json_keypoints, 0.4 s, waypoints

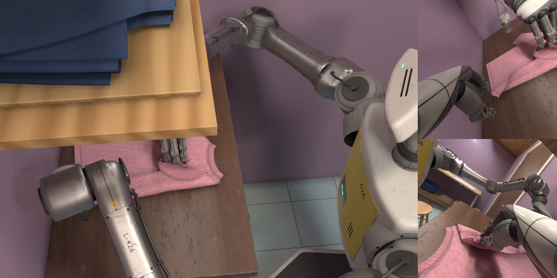R 521 -104 233, -9 40 -91, -2 91 41, 0, tips 17 43 136, 25 55 136, 7 56 137, -11 51 132. L 713 63 274, 2 0 -100, -42 91 0, 38, tips 14 -23 134, 25 -78 136, 6 -78 135, -11 -78 132. Base. Camera 429 588 1150, 2 -63 -77, -100 -5 1
{"right": {"points": [531.4, -152.4, 342.4, 521.0, -113.1, 229.1, 520.6, -94.8, 237.2], "thumb": [17.1, 42.5, 135.7], "index": [24.6, 55.0, 136.0], "middle": [7.4, 55.5, 136.6], "ring": [-11.1, 51.5, 131.7]}, "left": {"points": [711.0, 62.3, 393.8, 700.5, 89.0, 273.7, 725.1, 36.5, 273.9], "thumb": [14.1, -23.5, 134.4], "index": [24.6, -77.9, 135.7], "middle": [6.2, -77.5, 135.3], "ring": [-11.2, -77.8, 131.5]}, "base": [0.0, 0.0, 0.000]}

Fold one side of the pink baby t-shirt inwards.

{"right": {"points": [535.5, -167.5, 324.7, 523.9, -122.7, 213.5, 522.8, -104.9, 222.6], "thumb": [20.0, 68.3, 125.7], "index": [22.1, 42.1, 131.0], "middle": [5.8, 47.1, 132.6], "ring": [-11.1, 51.8, 131.6]}, "left": {"points": [710.9, 62.4, 393.3, 700.4, 88.9, 273.3, 724.9, 36.7, 273.4], "thumb": [14.5, -23.2, 134.0], "index": [24.6, -77.9, 135.6], "middle": [6.2, -77.3, 135.4], "ring": [-11.1, -78.4, 131.4]}, "base": [0.2, -0.1, 0.000]}
